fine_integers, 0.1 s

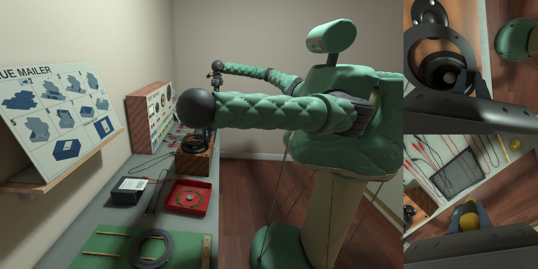R 590 -530 1139, 0 1 -100, -33 -94 -1, 29. L 606 -54 970, 0 0 -100, -93 36 0, 20. Base. Camera 495 952 1443, 13 -91 -40, -99 -14 1
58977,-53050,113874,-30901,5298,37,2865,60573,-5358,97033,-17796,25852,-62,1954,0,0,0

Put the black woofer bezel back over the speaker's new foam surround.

58957,-53170,113842,-30891,5303,43,1898,60597,-1388,96808,-17686,25926,-41,0,0,0,0
